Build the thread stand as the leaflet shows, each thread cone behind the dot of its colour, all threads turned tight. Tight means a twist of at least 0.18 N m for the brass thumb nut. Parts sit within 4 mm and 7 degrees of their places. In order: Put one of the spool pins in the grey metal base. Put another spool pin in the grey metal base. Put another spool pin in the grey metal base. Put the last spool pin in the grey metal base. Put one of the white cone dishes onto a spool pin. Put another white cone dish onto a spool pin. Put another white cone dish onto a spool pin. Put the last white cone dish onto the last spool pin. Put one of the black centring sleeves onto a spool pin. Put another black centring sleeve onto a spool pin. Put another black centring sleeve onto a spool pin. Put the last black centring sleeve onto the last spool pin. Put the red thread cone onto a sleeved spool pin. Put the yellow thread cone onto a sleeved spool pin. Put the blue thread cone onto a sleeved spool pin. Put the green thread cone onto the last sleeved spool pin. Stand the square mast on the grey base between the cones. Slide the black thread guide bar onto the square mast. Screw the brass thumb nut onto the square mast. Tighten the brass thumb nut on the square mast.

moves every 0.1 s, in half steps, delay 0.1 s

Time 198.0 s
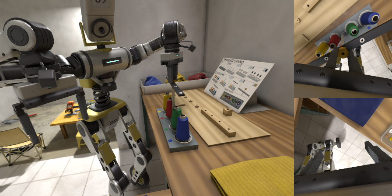C521 R443546325500600500439500421110e372507326 L527543406500600500420500440026e548490474

L500500500500612500500
L500500500500612500500
L500500500500612500500
L500500500500614500500e504512498
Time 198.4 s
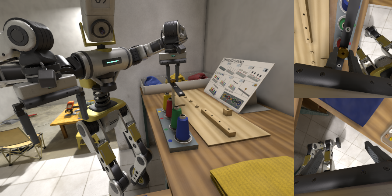C521 R443546325500600500439500421110e372507326 L527543406500600500402500518026e549494474

L500500500500614500500
L500500500500612500500
L500500500500612500500
L500500500500612500500
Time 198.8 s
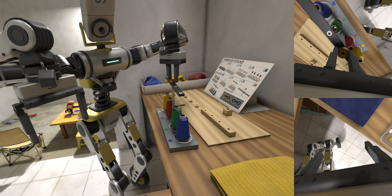C521 R443546325500600500439500421110e372507326 L527543406500600500447500585026e550497473

L500500500500612500500e503510500
L500500500500614500500
L500500500500614500500
L500500500500612500500
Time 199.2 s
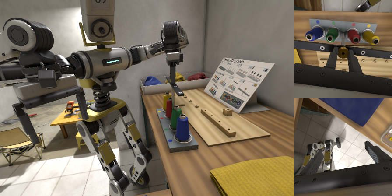C521 R443546325500600500439500421110e372507326 L527543406500600500528500596026e551500473

L500500500500612500500
L500500500500612500500e501508498
L500500500500612500500
L500500500500614500500
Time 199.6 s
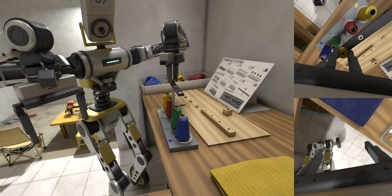C521 R443546325500600500439500421110e372507326 L527543406500600500589500545026e551503472

L500500500500598500516
L500500500500520500500
L500500500500438500500e499488504
L500498500500396500500
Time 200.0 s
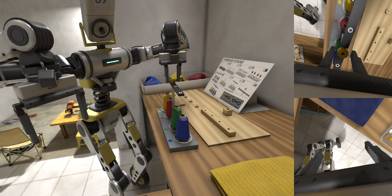C521 R443546325500600500439500421110e372507326 L527543406500600500596500528042e551503472

L500500500500388500500
L500500500500386500500
L500500500500386500500e498486506
L500500500500388500500
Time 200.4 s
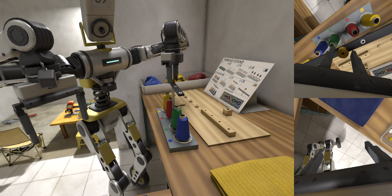C521 R443546325500600500439500421110e372507326 L527543406500600500544500590042e551501473

L500500500500388500500
L500500500500388500500e496482505
L500500500500388500500
L500500500500388500500
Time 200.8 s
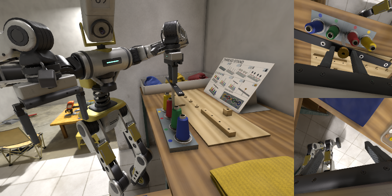C521 R443546325500600500439500421110e372507326 L527543406500600500464500593042e550497473

L500500500500386500500
L500500500500386500500
L500498500500388500500e495478503
L500500500500388500500
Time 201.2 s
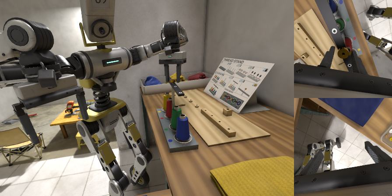C521 R443546325500600500439500421110e372507326 L527543406500600500407500536042e549494474

L500500500498388499500
L500500500500388500500
L500500500500388500500e493480502
L500500500500388500500
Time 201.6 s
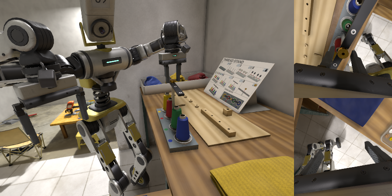C521 R443546325500600500439500421110e372507326 L527543406500600500411500455042e548490475

L500500500500388500500
L500500500500386500500
L498500499500386500500e490476502
L500500500500388500500
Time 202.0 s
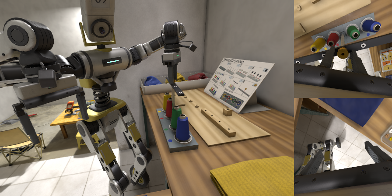C521 R443546325500600500439500421110e372507326 L527543406500600500473500404042e547486475

L500498500500388500500
L500500500500388500500
L500500500500388500500
L500500500500388500500e487474500
